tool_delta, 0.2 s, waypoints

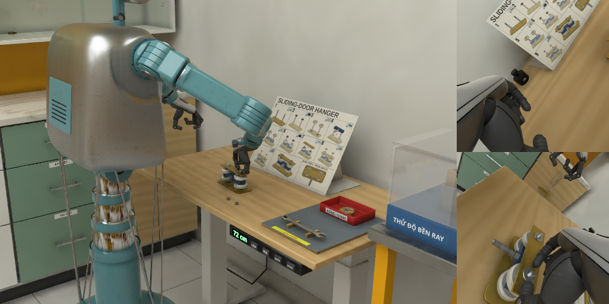R 46 683 1894, 0 100 0, -37 0 93, 15, tips 17 26 107, 18 67 108, 6 44 65. L -161 608 2174, 0 100 0, -96 0 -29, 27, tips 16 -18 106, 17 -76 107, 6 -44 74. Base. Camera 749, 0 31 95, 100 0 0

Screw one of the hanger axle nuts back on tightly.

R500500500500500500504t499497500i499503500m500500507 L500500500t500500500i500499500m500500500
